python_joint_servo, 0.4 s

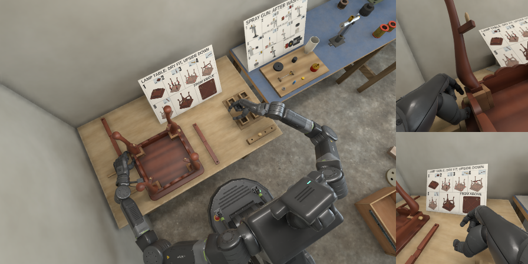R joints 41 45 -32 114 54 -54 59, 533 -121 134, 10 70 -71, 99 -3 10, 20, tips 15 22 124, 15 71 125, 6 43 74, -10 40 66, -21 39 60. L joints 36 59 -28 68 123 -28 -43, 620 448 48, 46 -42 -78, -86 0 -50, 19, tips 15 -23 124, 15 -71 126, 6 -43 72, -10 -41 64, -22 -40 58. Torso joints 216. Base. Camera 239 257 1181, 27 -16 -95, -50 -87 0
right.servo_j([0.715, 0.779, -0.555, 1.991, 0.949, -0.939, 1.030])
right.gripper.move(0.020)
right.move_thumb(0.015, 0.022, 0.124)
right.move_index(0.015, 0.071, 0.125)
right.move_middle(0.006, 0.043, 0.074)
right.move_ring(-0.010, 0.040, 0.066)
right.move_little(-0.021, 0.039, 0.060)
left.servo_j([0.620, 1.023, -0.485, 1.195, 2.142, -0.495, -0.746])
left.gripper.move(0.019)
left.move_thumb(0.015, -0.023, 0.124)
left.move_index(0.015, -0.071, 0.126)
left.move_middle(0.006, -0.043, 0.072)
left.move_ring(-0.010, -0.041, 0.064)
left.move_little(-0.022, -0.040, 0.058)
torso.move(0.216)
base.move(0.000, 0.000, 0.000)

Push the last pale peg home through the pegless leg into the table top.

right.servo_j([0.715, 0.779, -0.554, 1.992, 0.949, -0.939, 1.031])
right.move_middle(0.007, 0.043, 0.074)
left.servo_j([0.574, 1.061, -0.399, 1.189, 2.183, -0.534, -0.801])
left.gripper.move(0.020)
left.move_thumb(0.016, -0.023, 0.124)
left.move_index(0.015, -0.071, 0.125)
left.move_middle(0.006, -0.043, 0.074)
left.move_ring(-0.010, -0.040, 0.065)
left.move_little(-0.021, -0.039, 0.059)
